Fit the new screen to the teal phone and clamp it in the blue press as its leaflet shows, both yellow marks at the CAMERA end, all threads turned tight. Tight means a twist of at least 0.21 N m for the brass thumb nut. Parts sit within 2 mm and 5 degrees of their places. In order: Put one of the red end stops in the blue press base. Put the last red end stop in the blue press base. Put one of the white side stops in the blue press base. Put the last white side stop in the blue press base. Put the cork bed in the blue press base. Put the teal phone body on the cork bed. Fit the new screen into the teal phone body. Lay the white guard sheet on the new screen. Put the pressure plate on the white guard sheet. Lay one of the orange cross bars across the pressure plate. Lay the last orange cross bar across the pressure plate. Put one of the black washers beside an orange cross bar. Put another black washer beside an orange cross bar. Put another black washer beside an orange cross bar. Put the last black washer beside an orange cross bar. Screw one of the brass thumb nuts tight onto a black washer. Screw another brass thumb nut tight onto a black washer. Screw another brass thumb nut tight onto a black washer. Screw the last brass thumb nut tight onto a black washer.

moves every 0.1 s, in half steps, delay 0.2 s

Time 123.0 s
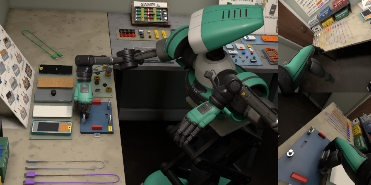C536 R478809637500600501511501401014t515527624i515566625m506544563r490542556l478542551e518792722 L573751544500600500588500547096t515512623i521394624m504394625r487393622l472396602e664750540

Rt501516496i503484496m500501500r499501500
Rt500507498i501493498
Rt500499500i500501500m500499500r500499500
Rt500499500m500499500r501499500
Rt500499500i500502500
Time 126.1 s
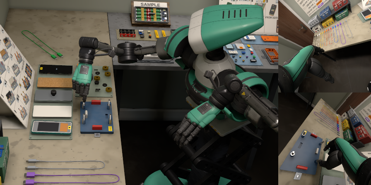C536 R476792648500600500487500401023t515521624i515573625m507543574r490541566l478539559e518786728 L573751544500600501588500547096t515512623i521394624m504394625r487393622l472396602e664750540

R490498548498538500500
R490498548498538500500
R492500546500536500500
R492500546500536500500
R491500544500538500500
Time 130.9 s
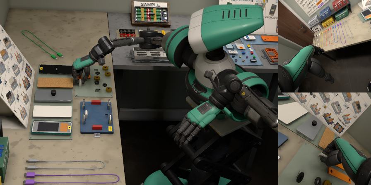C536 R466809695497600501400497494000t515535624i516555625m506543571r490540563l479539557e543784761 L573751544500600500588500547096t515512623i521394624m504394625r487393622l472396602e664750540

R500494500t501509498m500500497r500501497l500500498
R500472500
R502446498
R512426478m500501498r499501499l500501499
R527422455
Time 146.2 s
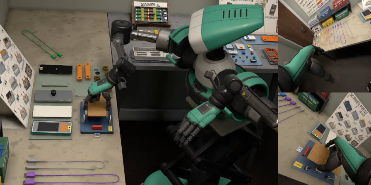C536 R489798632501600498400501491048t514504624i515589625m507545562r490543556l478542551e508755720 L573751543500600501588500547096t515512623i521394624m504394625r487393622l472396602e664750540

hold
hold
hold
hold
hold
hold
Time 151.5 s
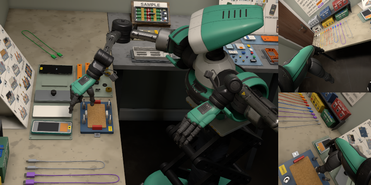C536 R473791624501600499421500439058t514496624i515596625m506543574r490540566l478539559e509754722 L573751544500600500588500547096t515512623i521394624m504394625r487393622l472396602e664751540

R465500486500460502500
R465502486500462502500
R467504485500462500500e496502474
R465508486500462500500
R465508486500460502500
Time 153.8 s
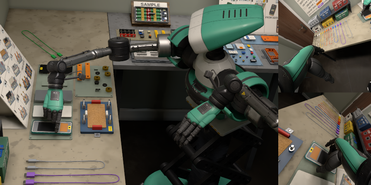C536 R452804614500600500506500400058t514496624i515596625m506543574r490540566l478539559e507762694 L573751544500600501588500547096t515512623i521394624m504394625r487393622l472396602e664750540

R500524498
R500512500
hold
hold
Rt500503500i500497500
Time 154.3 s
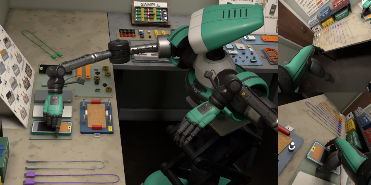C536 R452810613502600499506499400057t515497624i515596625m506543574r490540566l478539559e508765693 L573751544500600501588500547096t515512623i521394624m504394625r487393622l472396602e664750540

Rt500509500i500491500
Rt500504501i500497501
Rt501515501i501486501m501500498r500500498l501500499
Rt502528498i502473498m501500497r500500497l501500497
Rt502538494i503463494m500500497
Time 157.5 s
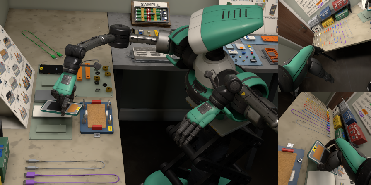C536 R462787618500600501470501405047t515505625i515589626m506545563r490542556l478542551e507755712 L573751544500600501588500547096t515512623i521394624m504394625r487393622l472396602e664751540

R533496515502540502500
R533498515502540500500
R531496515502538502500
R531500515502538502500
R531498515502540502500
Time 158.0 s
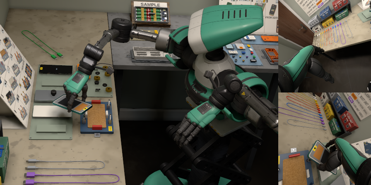C536 R470787623499600504439503421047t515505625i515589626m506545563r490542556l478542551e508752720 L573751543500600501588500547096t515512623i521394624m504394625r487393622l472396602e663751540

R531500515504540501500
R533500515504538501500
R533502515504538501500e498488490
R533502515504540501500e498486488
R533506517503540504500e498492486
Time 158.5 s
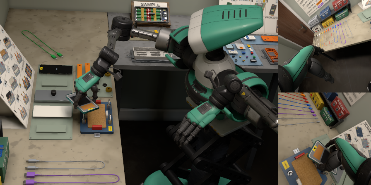C536 R478788627499600507415503447047t515505625i515589626m506545563r490542556l478542551e508751721 L573751543500600501588500547096t515512623i521394624m504394625r487393622l472396602e663751540

R537510516503538504500e497496484
R537518516504538501500e496498478
R533526515504538501500
R524540510504528499500
R511550506502518500500
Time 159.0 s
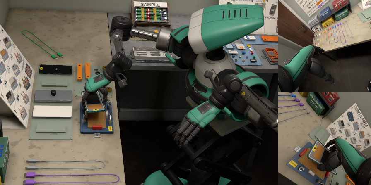C536 R487791631500599510402502480047t515505625i515589626m506545563r490542556l478542551e508749717 L573751544500600500588500547096t515512623i521394624m504394625r487393622l472396602e664750540

R503546504
R502534502
R502516500
hold
hold
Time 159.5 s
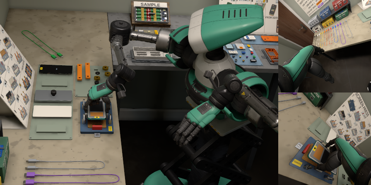C536 R489801632501599511400502491047t515505625i515589626m506545563r490542556l478542551e507753715 L573751544500600500588500547096t515512623i521394624m504394625r487393622l472396602e664750540

hold
hold
hold
hold
R500500500502500500500
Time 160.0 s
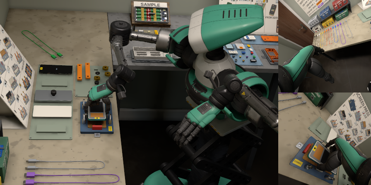C536 R489801632501599511400502491047t515505625i515589626m506545563r490542556l478542551e507753714 L573751544500600500588500547096t515512623i521394624m504394625r487393622l472396602e664750540

R500506500
R502510502502500502500
R502510502502500502500
R502510500
R500510500
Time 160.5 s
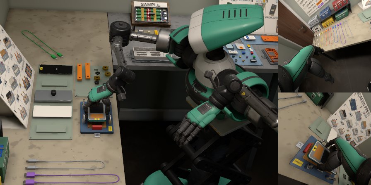C536 R490803632500599513400502491047t515505625i515589626m506545563r490542556l478542551e507754714 L573752543500600501588500547096t515512623i521394624m504394625r487393622l472396602e664750540

R500510500
R500510500
R500508500
R500506500
R500506500e500496500
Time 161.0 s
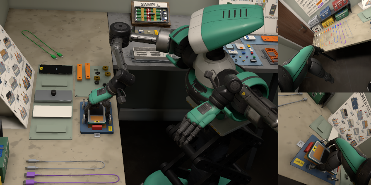C536 R490806632500599513400502491047t515505625i515589626m506545563r490542556l478542551e507755714 L573751544500600500588500547096t515512623i521394624m504394625r487393622l472396602e664750540

R500506500502500500500
R502506500506500499500
R502506500508500501500t501536495
R502506498508500501500
R500504500506500501500
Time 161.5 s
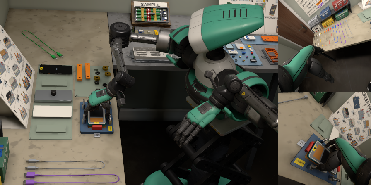C536 R490808632501599515400502491047t515505625i515589626m506545563r490542556l478542551e507755713 L573751544500600500588500547096t515512623i521394624m504394625r487393622l472396602e664750540

R500502500
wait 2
Rt501535495i503466495
Rt500517500i501483500
Rt500499500i499500500
Ri500501500
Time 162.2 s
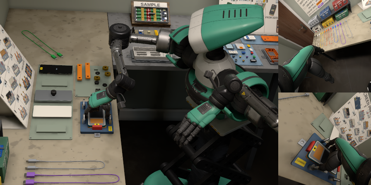C536 R490809632500598519400502491047t515505625i515589626m506545563r490542556l478542551e507755710 L573751544500600501588500547096t515512623i521394624m504394625r487393622l472396602e664750540

Rt500499500i500502500
Rt500499500i500502500
Rt500497500i500503500
Rt500495500i500504500m500499505r500498503l500500502
Rm500498507r500498506l500499503
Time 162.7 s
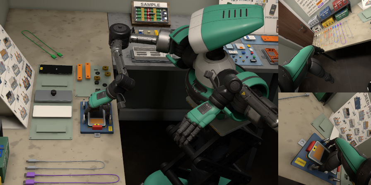C536 R490809632500598519400502491051t515502625i515592626m506545563r490542556l478542551e507755710 L573751544500600501588500547096t515512623i521394624m504394625r487393622l472396602e664750540

Rm500498508r500498506l501497504
Rm500500506r500500503l501498505
Rr500500502l500500503
Rm500501502r500500502l500500503
Rr500500502
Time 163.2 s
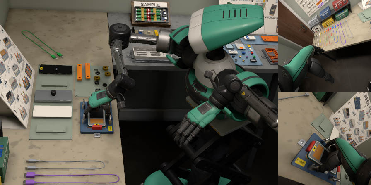C536 R490809632500598519400502491057t515497625i515596626m506543572r490540562l479539556e507755710 L573751544500600501588500547096t515512623i521394624m504394625r487393622l472396602e664750540

Rm500500501r500500502
Rr500500502l501500501
R500490500
R500472500
R500456500
R500446502
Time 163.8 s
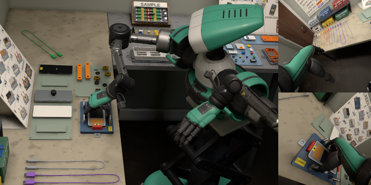C536 R490808632500598519400502491058t515497625i515596626m506544574r490540566l479539559e507755710 L573751544500600501588500547096t515512623i521394624m504394625r487393622l472396602e664750540

R500444502
R500450500e501472496
R500464500e501476496
Re500494500
hold
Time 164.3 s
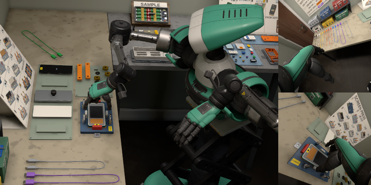C536 R490796632500598519400502491058t515497625i515596626m506544574r490540566l479539559e507750711 L573751544500600500588500547096t515512623i521394624m504394625r487393622l472396602e664750540

hold
Rt500501500i502500500r500498500
Rt500503500i506500500r500499505
Rr499501508
Rr499502508
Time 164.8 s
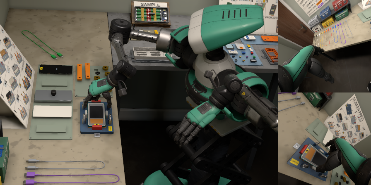C536 R490794632500598519400502491057t515498625i516596626m506544574r490539566l479539559e507749711 L573751544500600500588500547096t515512623i521394624m504394625r487393622l472396602e664750540

Rr500501507
Rr500500505
Rr500499505
Rr500499504
Rr500499504
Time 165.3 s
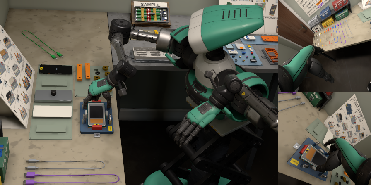C536 R490794632500598519400502491055t515500625i521596626m506544574r490540578l479539559e507749711 L573751544500600500588500547096t515512623i521394624m504394625r487393622l472396602e664750540

Rr500499504
Rr500499504
Rr500500504
Rr500500504
R498498502500502500500r500500504
R488498522500508502500r500500504
R476500547498516502500r500500504
R465500569498526502500r500500504
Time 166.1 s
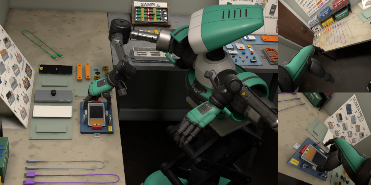C536 R490794632500598519400502491055t515500625i521596626m506544574r490538588l479539559e507749711 L573751544500600501588500547096t515512623i521394624m504394625r487393622l472396602e664750540

R458500583496532503500r500500504e512500557
R456498585496536503500r500500504
R458498583496538503500r500500504
R461500578498540502500r500500504
R462500574498538502500r500501504
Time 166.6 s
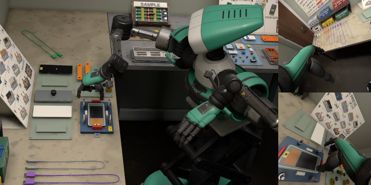C536 R481794649502599516401500514055t515500625i521596626m506544574r490538594l479539559e509750723 L573751544500600501588500547096t515512623i521394624m504394625r487393622l472396602e664750540

R464498571496538503500r500501504
R463498569497538505500r500501504e513496530
R465500567499540504500r500501504
R465498567499538504500r500501504
R467502567496538503500r500501504
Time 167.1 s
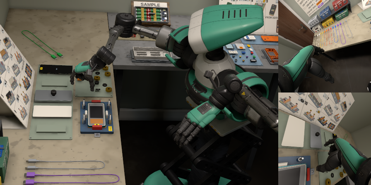C536 R471794668505599512412499547055t515500625i521596626m506544574r490539601l479539559e512751733 L573751544500600501588500547096t515512623i521394624m504394625r487393622l472396602e664750540

R467500567496538503500r500502504
R467500565496538503500r500502504
R467498567499538504500r500502504
R467498567499538504500r500502504e506496511
R465498569499540504500r499502504e506494511
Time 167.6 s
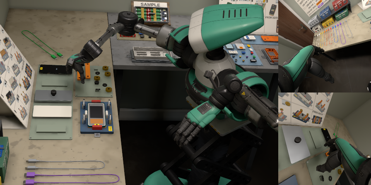C536 R462794685506600507433499574055t515500625i521596626m506544574r490542608l479539559e515752738 L573751544500600501588500547096t515512623i521394624m504394625r487393622l472396602e664750541

R465498569497540505500r499502504e506492509
R464500571497538505500r499502503e503496506
R462500576497538505500r500501501e505496507
R463508578498538502500
R462518576498536502500
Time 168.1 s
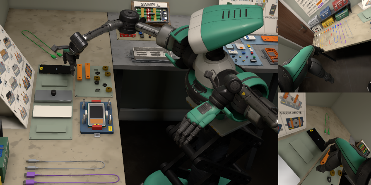C536 R452794702505600503463499593055t515500625i521596626m506544574r489545614l479539559e516751740 L573751543500600500588500547096t515512623i521394624m504394625r487393622l472396602e664750540

R465532569499532504500
R475542553499528504500
R483546533499522504500
R493540516498514502500
R497530507500510502500
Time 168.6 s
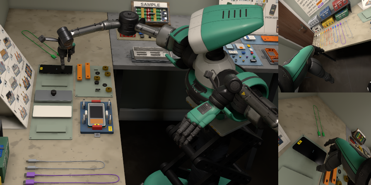C536 R443800720503600499493501600055t515500625i521596626m506544574r489546614l479539559e516753740 L573751544500600500588500547096t515512623i521394624m504394625r487393622l472396602e664750540

R500516502
R500506500
hold
hold
hold
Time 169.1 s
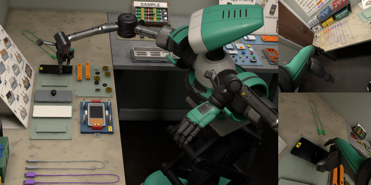C536 R442807722502600499501501600055t515500625i521596626m506544574r489546614l479539559e515755738 L573751544500600500588500547096t515512623i521394624m504394625r487393622l472396602e664750540

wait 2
R500510500498500500500
R500518498
R502522500498500500500
R500516498
R500510500
hold
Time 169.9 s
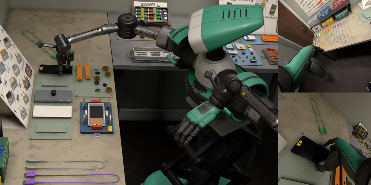C536 R442810722502600498501502600055t515500625i521596626m506544574r489546614l479539559e515756738 L573751544500600501588500547096t515512623i521394624m504394625r487393622l472396602e664750540

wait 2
Rt501508501i500495501
Ri501495501
hold
Rt501504500i501495501
hold
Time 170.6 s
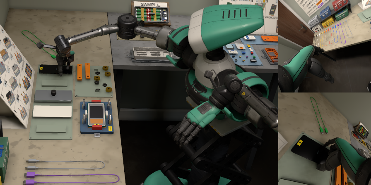C536 R442811722502600498501502600048t516505625i521593626m506544574r489546614l479539559e515757739 L573751544500600500588500547096t515512623i521394624m504394625r487393622l472396602e664750540

hold
Rt500502499
Rt499503499
hold
Rt500502500i500496500
hold
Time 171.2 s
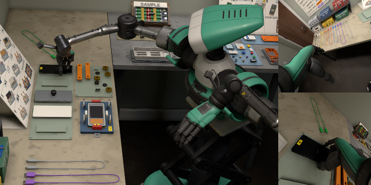C536 R442811722502600498501502600045t516508625i522592627m506544574r489546614l479539559e515757738 L573751544500600501588500547096t515512623i521394624m504394625r487393622l472396602e664750540

hold
R500498500
R500494500
R500490500t501503500
R500486500
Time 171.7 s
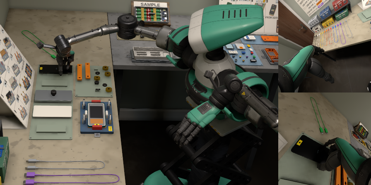C536 R442811722502600498501502600045t516507625i522591627m506544574r489546614l479539559e515757738 L573751544500600500588500547096t515512623i521394624m504394625r487393622l472396602e664750540

R500484500
R500480500500498500500
R502464498500492500500
R507446493500486500500e506478511
R516432475500476500500e509474515
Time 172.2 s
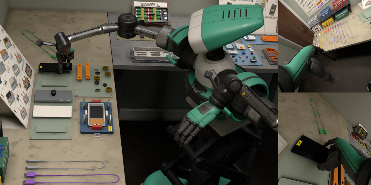C536 R442807722502600498500502600045t517507625i522591627m506544574r489545614l479539559e515756739 L573751544500600500588500547096t515512623i521394624m504394625r487393622l472396602e664750540

R525428457502468500500e511476516
R535444443502462498500
R539466434502460498500
R541482432500462498500
R541492432500462498500
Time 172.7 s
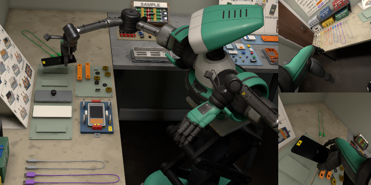C536 R448792712503600499474501597045t517507625i522591627m506544574r489545614l479539559e518751742 L573752543500600501588500547096t515512623i521394624m504394625r487393622l472396602e664750540

R539498432502462498500
R537500435502460498500
R538500437500460498500e500492498
R538500439500462498500
R538498439500462498500
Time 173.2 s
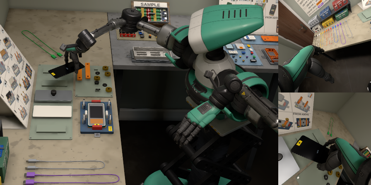C536 R458790695503600502442500582045t517507625i522591627m506544574r489545614l479539559e518751744 L573751543500600501588500547096t515512623i521394624m504394625r487393622l472396602e664750540

R538500439502462498500
R536498437500460498500
R536498437500460500500
R538498437500462500500
R540498436502462498500
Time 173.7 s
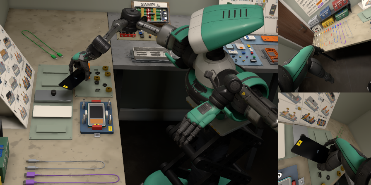C536 R468790679503600504418501557045t517507625i522591627m506544574r489545614l479539559e518750743 L573752544500600501588500547096t515512623i521394624m504394625r487393622l472396602e664750540

R541498434502462498500e488490480
R541500432500462498500e488492478
R544500427500460500500e487490474
R547502423500460500500
R547508423500464498500
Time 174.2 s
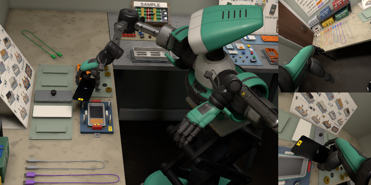C536 R478790662502600506403501526045t517507625i522591627m506544574r489545614l479539559e515749738 L573752543500600501588500547096t515512623i521394624m504394625r487393622l472396602e663751540

R545520429500470498500
R530534452500478498500
R514546475500488500500
R505544493
R502534500
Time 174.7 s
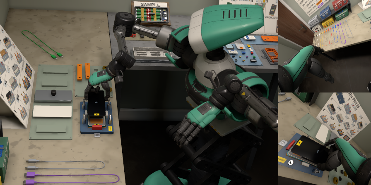C536 R488795646501600507400502499045t517507625i522591627m506544574r489545614l479539559e511749729 L573752543500600501588500547096t515512623i521394624m504394625r487393622l472396602e664750540

R500518502
hold
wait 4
R502502500498500500500
R502506502496500501500
R502510502494502501500
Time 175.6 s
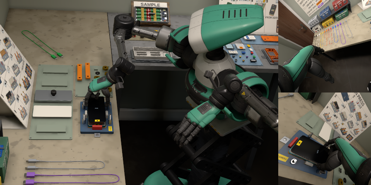C536 R489801646501600507400501499045t517507625i522591627m506544574r489545614l479539559e511752728 L573751544500600500588500547096t515512623i521394624m504394625r487393622l472396602e664750540

R502510502494504501500
R502510502496502503500
R500512500
R500512500e500496500
R500508500
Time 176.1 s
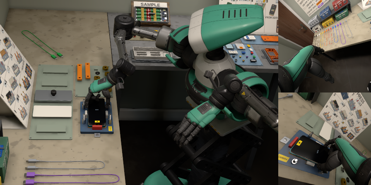C536 R489804646500600503400500500045t517507625i522591627m506544574r489545614l479539559e511753730 L573751544500600501588500547096t515512623i521394624m504394625r487393622l472396602e664750540

R500506500
R500504500
R500504500
hold
hold
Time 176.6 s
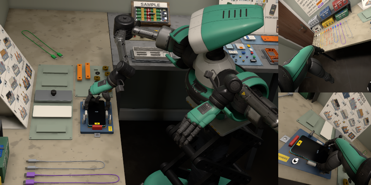C536 R489806646500600503400500500045t517507625i522591627m506544574r489545614l479539559e511753730 L573751544500600500588500547096t515512623i521394624m504394625r487393622l472396602e664750540

R502502498
R502504498
R500506500
R500508500
R500510500
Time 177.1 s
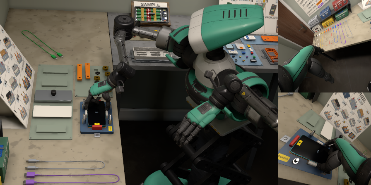C536 R489807645499600503400499500045t517507625i522591627m506544574r489545614l479539559e511753729 L573751544500600500588500547096t515512623i521394624m504394625r487393622l472396602e664750540

R502510500
R500510502
R500508502
hold
hold
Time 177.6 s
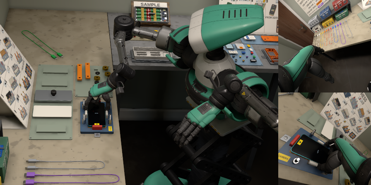C536 R489808645500600503400500500047t517506624i522592626m506544574r489545614l479539559e511754729 L573752544500600501588500547096t515512623i521394624m504394625r487393622l472396602e664750540

Rt499495500i500501500
hold
Rt499494500i500501500
Ri500501500
Rt500499500
hold
Rt499501500i499501500
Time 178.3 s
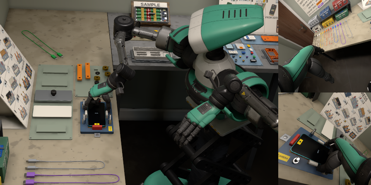C536 R489809646500600503400500500054t516500625i522594626m506544574r489545614l479539559e511754729 L573751544500600500588500547096t515512623i521394624m504394625r487393622l472396602e664750540

Ri499502499
hold
Rt499500500i500502499
Ri499500500
Ri500499500
R500496500i500499500
R500482500
R500466500
R500452500
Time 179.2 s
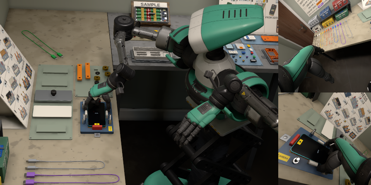C536 R489808645500600503400500500054t514500624i521596625m506544574r489545614l479539559e511754729 L573751544500600500588500547096t515512623i521394624m504394625r487393622l472396602e664750540

R500446500
R500448500
R500456500
R500472500
hold
